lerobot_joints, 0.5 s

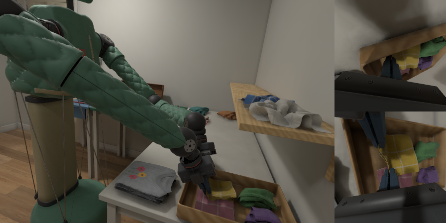R joints 89 45 -123 85 -97 26 -53, 923 -309 817, 43 27 -86, 88 9 47, 3. L joints 49 2 -57 69 -142 66 120, 907 -230 816, 36 -38 -85, 84 -27 47, 3. Torso joints 754. Base. Camera 931 -849 1213, -29 92 -25, 94 32 8
{"right_j1.pos": 89.2, "right_j2.pos": 44.6, "right_j3.pos": -122.7, "right_j4.pos": 84.9, "right_j5.pos": -96.5, "right_j6.pos": 26.3, "right_j7.pos": -52.8, "right_grip.pos": 3, "left_j1.pos": 49.2, "left_j2.pos": 1.7, "left_j3.pos": -57.3, "left_j4.pos": 69.1, "left_j5.pos": -142.1, "left_j6.pos": 65.8, "left_j7.pos": 120.1, "left_grip.pos": 3, "t1.pos": 754.4, "forward.pos": 0.0, "left.pos": 0.0, "turn_left.pos": 0.0}

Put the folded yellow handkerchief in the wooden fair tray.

{"right_j1.pos": 89.5, "right_j2.pos": 44.6, "right_j3.pos": -122.9, "right_j4.pos": 85.0, "right_j5.pos": -97.1, "right_j6.pos": 26.8, "right_j7.pos": -51.8, "right_grip.pos": 16, "left_j1.pos": 49.1, "left_j2.pos": 1.7, "left_j3.pos": -57.2, "left_j4.pos": 68.9, "left_j5.pos": -141.7, "left_j6.pos": 66.0, "left_j7.pos": 119.9, "left_grip.pos": 17, "t1.pos": 754.5, "forward.pos": 0.0, "left.pos": 0.0, "turn_left.pos": 0.0}
